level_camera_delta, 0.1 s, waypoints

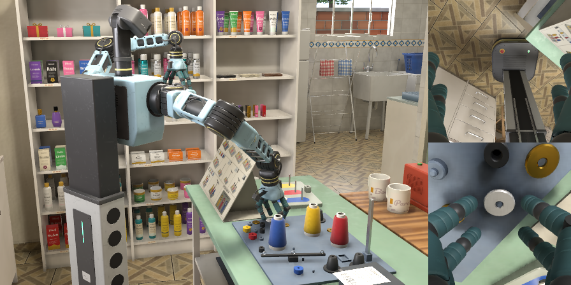R 206 644 1515, 12 98 12, -70 0 72, 41, tips 19 -29 131, 19 28 131, -19 28 131, -19 -28 131. L -169 254 2067, 0 100 0, 77 0 -64, 112, tips 19 66 131, 19 -66 131, -19 -66 131, -19 66 131. Base. Camera 672, 0 24 97, 100 1 0

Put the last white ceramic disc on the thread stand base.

R501499500500500500497t500505500i500498500m500495500r500505500 L500500500500500500500 B500500500
